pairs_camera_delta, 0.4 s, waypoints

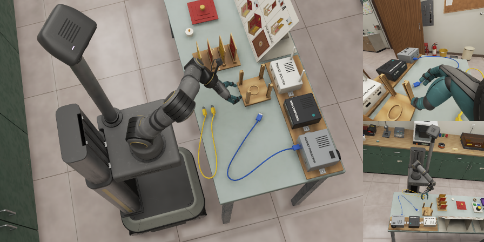R 226 -120 1709, 74 -4 67, 28 93 -25, 40, tips 12 13 104, 20 66 105, 6 66 105. Base. Camera 1705, -8 -36 -93

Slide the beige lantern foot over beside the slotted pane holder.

position x=+10 y=+18 z=+28 rotation rx=-5.2 ry=+6.9 rz=-1.5 grip=-1 thumb thumb_x=+0 thumb_y=+1 thumb_z=+0 index index_x=+0 index_y=+0 index_z=+0 middle middle_x=+0 middle_y=-1 middle_z=+0 | base forward=+0 left=+0 turn_left=+0.0
